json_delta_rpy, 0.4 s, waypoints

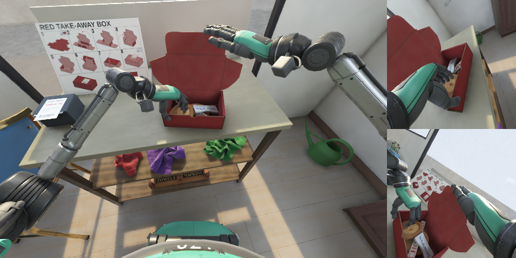R 537 -84 1069, 37 46 -81, 60 55 59, 29, tips 55 104 74, 26 143 97, 4 154 102, -17 145 97, -40 123 85. L 510 65 899, 6 -12 -99, -55 83 -13, 50, tips 15 -14 124, 21 -79 125, 4 -80 125, -13 -80 122, -27 -82 109. Base. Head 0 45. Camera 134 0 1286, 62 0 -79, 0 -100 0

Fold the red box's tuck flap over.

{"right": {"position": {"x": 75.2, "y": 68.7, "z": -3.1}, "rotation": {"roll": 3.8, "pitch": 0.3, "yaw": -0.4}, "thumb": {"thumb_x": 1.0, "thumb_y": 0.0, "thumb_z": 0.0}, "index": {"index_x": 0.1, "index_y": 0.1, "index_z": -0.2}, "middle": {"middle_x": 0.0, "middle_y": 0.1, "middle_z": -0.2}, "ring": {"ring_x": -0.1, "ring_y": 0.2, "ring_z": -0.2}, "little": {"little_x": 0.3, "little_y": -0.4, "little_z": 0.1}}, "left": {"position": {"x": 1.9, "y": 0.9, "z": -8.4}, "rotation": {"roll": -0.4, "pitch": -0.4, "yaw": -13.6}, "grip": 0.53, "thumb": {"thumb_x": 0.1, "thumb_y": 0.1, "thumb_z": 0.0}, "index": {"index_x": 0.0, "index_y": -0.1, "index_z": 0.0}, "middle": {"middle_x": 0.0, "middle_y": -0.1, "middle_z": 0.0}, "ring": {"ring_x": 0.0, "ring_y": -0.2, "ring_z": 0.0}, "little": {"little_x": 0.0, "little_y": -0.2, "little_z": 0.0}}, "base": {"forward": 0.1, "left": 0.1, "turn_left": 0.0}}
